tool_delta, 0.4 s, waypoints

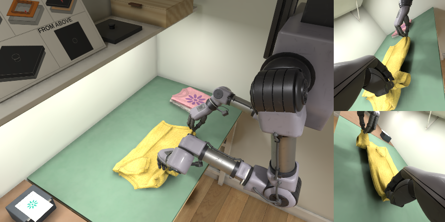R 149 879 994, -11 99 2, -97 -10 -23, 0, tips 15 49 120, 21 55 125, 5 55 125, -11 51 122, -29 52 110. L 20 848 716, -10 99 10, 22 12 -97, 0, tips 15 -45 122, 21 -57 126, 5 -56 125, -11 -50 122, -29 -51 109. Base. Camera 938, 0 61 79, 100 -1 0

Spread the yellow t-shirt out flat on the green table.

R497503498501501500500t503516491i499487494m500492497r500500500l500500500 L496496498500501500500t503478489i499518493m500508496r500500500l500500500 B500500500
